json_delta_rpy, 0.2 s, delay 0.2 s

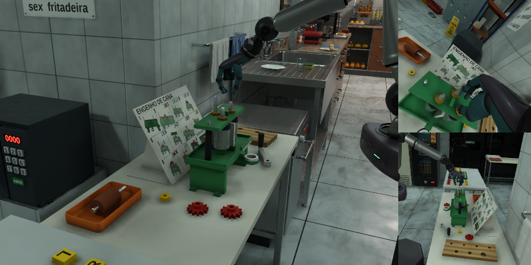R 564 -203 1073, 0 0 -100, 93 -36 0, 18, tips 15 31 124, 24 64 126, 6 63 125, -10 40 66, -21 39 59. Base. Camera 612 1075 1380, 4 -94 -34, -100 -5 1

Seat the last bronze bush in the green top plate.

{"arm": {"position": {"x": -1.6, "y": -5.2, "z": -14.2}, "grip": 0.20}}
